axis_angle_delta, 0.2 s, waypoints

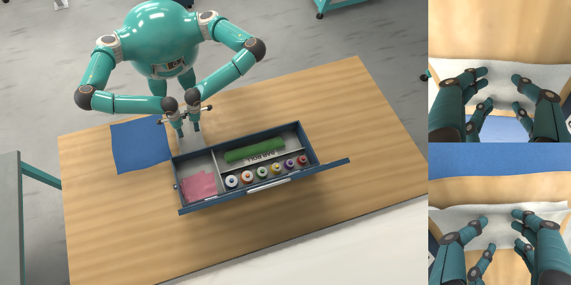R 467 -31 25, -4 6 -100, -100 2 4, 40, tips 0 -29 145, 12 28 147, -12 28 146. L 460 40 24, -3 -6 -100, 100 -4 -2, 40, tips 0 29 145, 12 -28 147, -12 -28 147. Base. Camera 1056 -19 1180, -38 10 -92, 29 96 -2

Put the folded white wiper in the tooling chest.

right position: 0.0 0.0 -0.3; gripper: 4.0; thumb: 0.0 0.0 0.0; index: 0.0 0.0 0.0; middle: 0.0 0.0 0.0
left position: 0.0 0.0 -0.4; gripper: 4.0; thumb: 0.0 0.0 0.0; index: 0.0 0.0 0.0; middle: 0.0 0.0 0.0
